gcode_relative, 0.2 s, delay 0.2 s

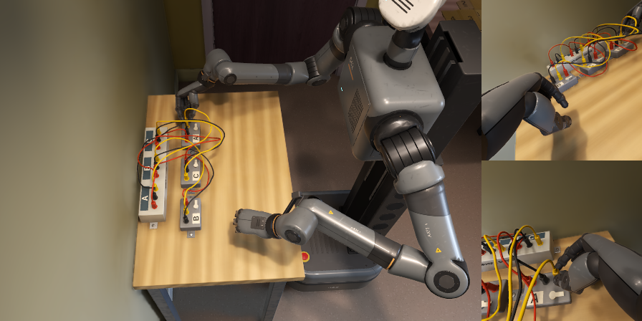R 601 -179 65, 9 67 -73, 92 -35 -20, 0, tips 16 35 123, 24 57 125, 6 45 64, -14 42 57. L 418 221 75, 11 -31 -94, -97 17 -17, 6, tips 17 -31 124, 25 -62 125, 6 -44 75, -13 -40 67. Base. Camera 480 724 1187, -4 -54 -84, -100 6 1

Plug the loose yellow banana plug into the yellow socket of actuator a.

T1 M100 (thumb) -0.2 0.1 0.0
T1 M100 (index) 0.0 -0.1 0.5
T1 M100 (middle) 0.0 0.0 -1.2
T2 G91 G1 X0.0 Y0.0 Z0.0 A0.0 B0.0 C0.0 S6.3
